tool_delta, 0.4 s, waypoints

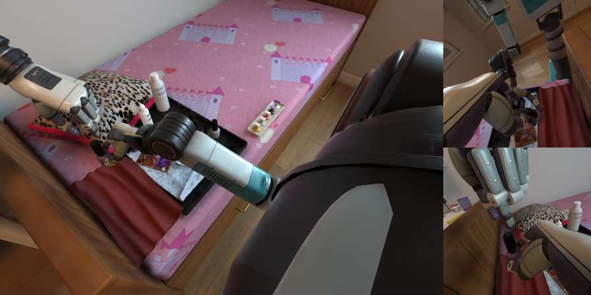R -282 425 286, -70 63 -33, -42 0 91, 6, tips 16 29 122, 15 67 123, 7 33 70, -8 29 64, -17 31 56. L -286 334 285, 1 100 -3, -99 1 12, 16, tips 15 -23 122, 15 -72 123, 6 -37 87, -8 -31 78, -18 -32 70. Camera 615, 0 81 59, 100 0 0

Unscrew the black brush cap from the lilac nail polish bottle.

R499501500500500500494t500522492i503478494m500500500r500500499l501500501 L496502543502505500499t500500500i500500500m500500500r500500499l500500500
